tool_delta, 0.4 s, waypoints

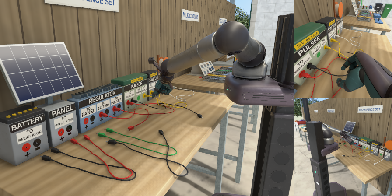R 45 312 1166, -48 84 27, 50 0 87, 14, tips 14 26 124, 15 68 125, 6 43 74, -10 40 66, -21 39 59. Base. Camera 425, 0 27 96, 100 0 0

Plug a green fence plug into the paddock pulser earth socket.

R500499500500500500499t500500500i500500500m500500500r500500499l500500500 B552601500
